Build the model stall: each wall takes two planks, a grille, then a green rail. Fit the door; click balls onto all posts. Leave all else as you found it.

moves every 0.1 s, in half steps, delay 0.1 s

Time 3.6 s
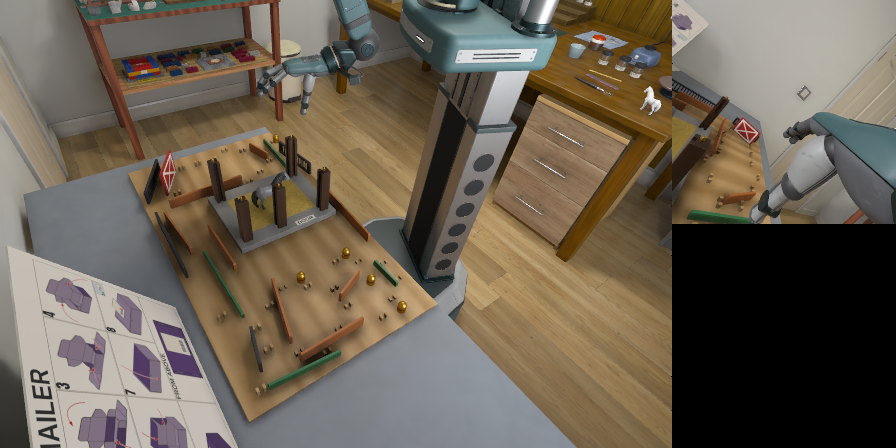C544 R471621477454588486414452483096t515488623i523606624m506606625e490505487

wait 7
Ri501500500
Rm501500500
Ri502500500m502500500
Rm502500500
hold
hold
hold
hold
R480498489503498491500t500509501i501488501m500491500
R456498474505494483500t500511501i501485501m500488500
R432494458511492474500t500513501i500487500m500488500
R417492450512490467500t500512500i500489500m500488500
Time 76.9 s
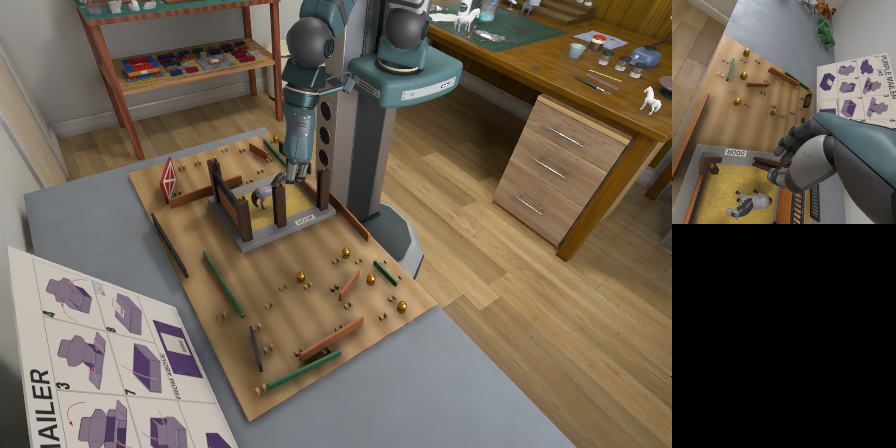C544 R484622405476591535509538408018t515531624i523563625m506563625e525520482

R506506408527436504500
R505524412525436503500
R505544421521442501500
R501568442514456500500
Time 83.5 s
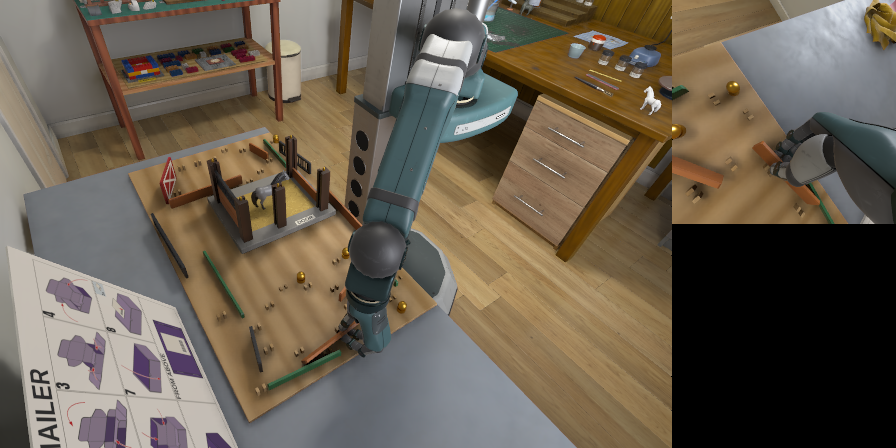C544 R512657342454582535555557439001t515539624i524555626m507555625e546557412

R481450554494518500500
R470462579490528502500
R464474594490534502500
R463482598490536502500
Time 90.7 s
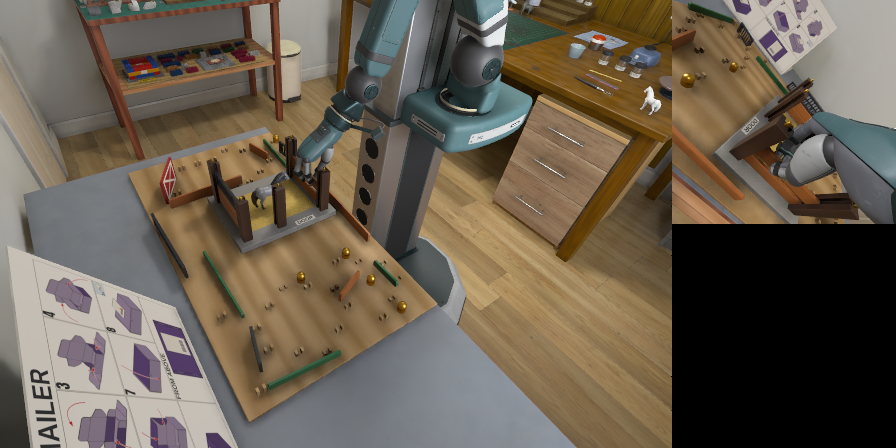C544 R491645433493599511418500442000t516539624i523554625m507554624e548512461

R500506500t501505499i500497499m499498499
Rt500499500i500501500m500501500
Rt500497500i499503500m500503500
Rt500495500i499505500m501505500
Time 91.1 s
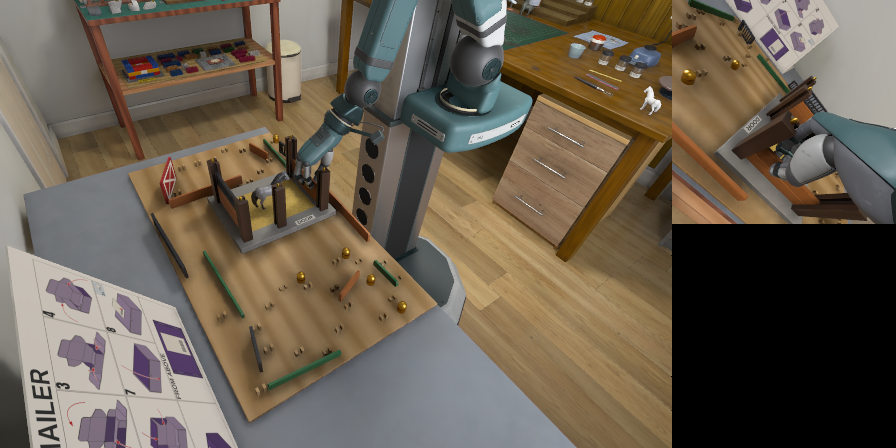C544 R491647433492599511418500442003t515538624i524555626m507555625e547513460

hold
Rt500498500i500504500m500503500
Rt500499500
Ri501501500
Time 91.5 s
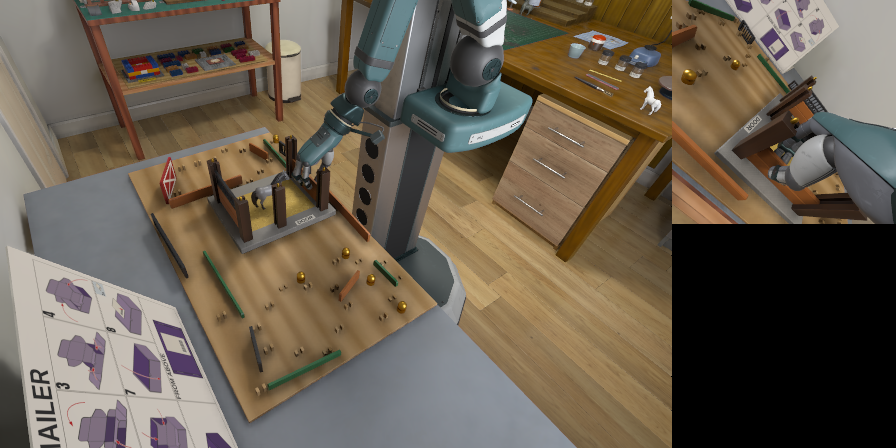C544 R492647433493599511418500442012t515533624i523560626m507560625e547513460

Rt500499500
Rm499501501
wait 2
R500472500499502499500
R500446500497506497500
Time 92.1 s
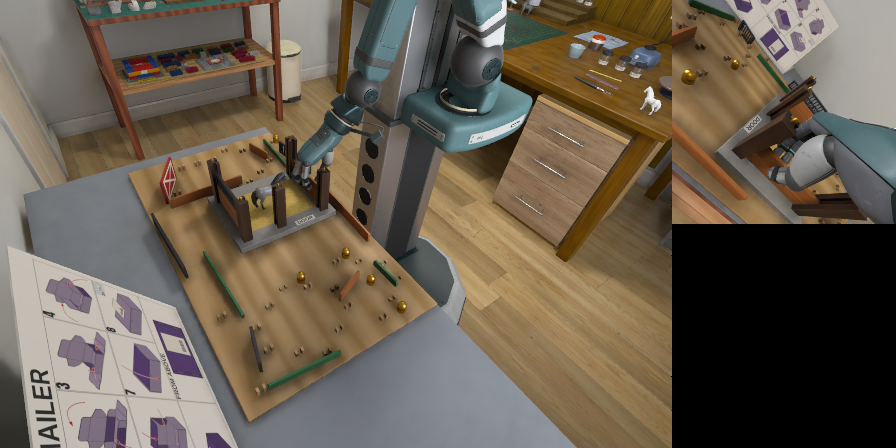C544 R492647433493599511418500443014t515533624i524561625m506561626e547513460

R503438503491522486500
R503446503483540475500
R501458504478554468500
R504470504478560465500
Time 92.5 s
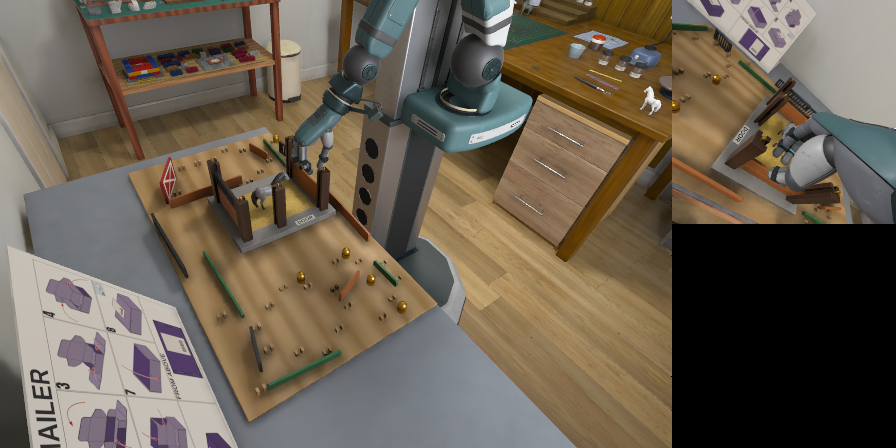C544 R492635433506600502409507460014t515533624i524561625m506561626e558508466

R506476506480562466500
R506478506483562466500
R506478506484564468500
R507476504486564469500
